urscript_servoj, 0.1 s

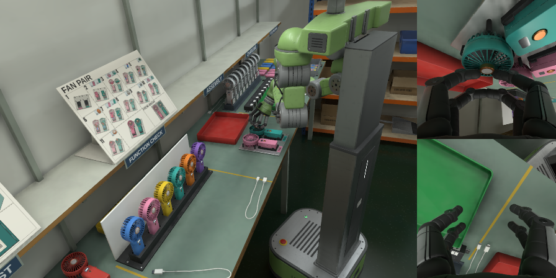R joints 18 -15 66 59 125 141 -31, 470 -322 79, 0 1 -100, -75 67 0, 84, tips 18 -50 147, 18 50 147, -18 50 147, -18 -50 147. L joints -50 -11 65 42 18 -141 71, 430 3 72, 27 55 -79, -90 43 -1, 18, tips 18 17 131, 18 -17 130, -18 -5 128, -18 6 128. Torso joints 717. Base. Camera -503 1180 913, 64 -57 -51, -71 -70 -10
servoj([0.3142, -0.2677, 1.1484, 1.0358, 2.1896, 2.4693, -0.5423]) # right
rq_move(85) # right
set_thumb([0.018, -0.050, 0.147]) # right
set_index([0.018, 0.050, 0.147]) # right
set_middle([-0.018, 0.050, 0.147]) # right
set_ring([-0.018, -0.050, 0.147]) # right
servoj([-0.8678, -0.1875, 1.1431, 0.7341, 0.3187, -2.4645, 1.2314]) # left
rq_move(219) # left
set_thumb([0.018, 0.017, 0.131]) # left
set_index([0.018, -0.017, 0.130]) # left
set_middle([-0.018, -0.005, 0.128]) # left
set_ring([-0.018, 0.006, 0.128]) # left
set_torso([0.717])
set_base([0.000, 0.000, 0.0000])

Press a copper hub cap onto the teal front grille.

servoj([0.3132, -0.2622, 1.1462, 1.0314, 2.1892, 2.4692, -0.5414]) # right
set_thumb([0.019, -0.050, 0.147]) # right
set_middle([-0.018, 0.051, 0.147]) # right
servoj([-0.8614, -0.1846, 1.1110, 0.7367, 0.2945, -2.4265, 1.2100]) # left
rq_move(249) # left
set_thumb([0.018, -0.002, 0.119]) # left
set_index([0.018, 0.010, 0.114]) # left
set_middle([-0.018, 0.016, 0.114]) # left
set_ring([-0.018, -0.015, 0.114]) # left
